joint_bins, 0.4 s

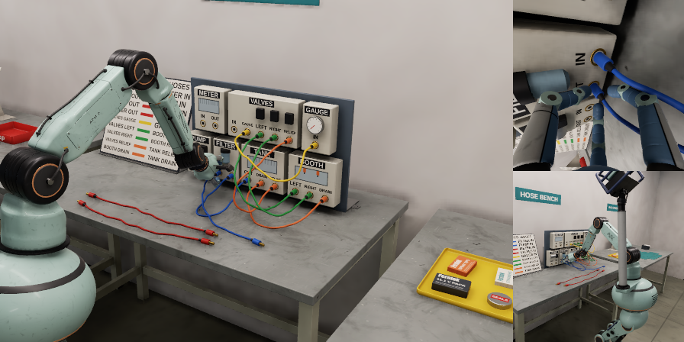R joints 6 42 102 145 34 48, 679 0 65, 82 23 -53, -57 34 -74, 27, tips 0 -21 146, 20 12 146, -18 10 146. Torso joints 256. Base. Camera -787 -1092 748, 79 50 -35, 53 -85 1

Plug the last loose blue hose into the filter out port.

128 103 152 121 117 143 48 128 128 128 127 127 128 128 128 128 128 128 128 128
